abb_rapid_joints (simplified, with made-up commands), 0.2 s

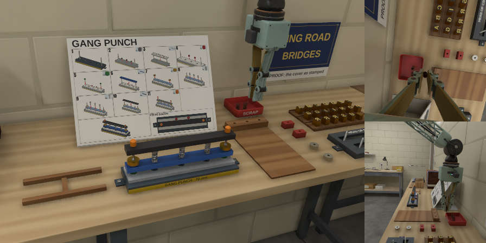R joints -2 57 66 0 59 -89, 1013 34 95, -2 0 -100, -100 -1 2, 13. Torso joints 162. Camera 142 645 533, 81 -33 -48, -35 -94 6
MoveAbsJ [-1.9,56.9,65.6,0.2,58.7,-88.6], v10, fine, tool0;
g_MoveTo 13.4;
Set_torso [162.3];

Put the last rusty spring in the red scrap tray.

MoveAbsJ [-0.9,59.6,59.5,-0.2,60.9,-89.5], v200, fine, tool0;
g_MoveTo 0.0;
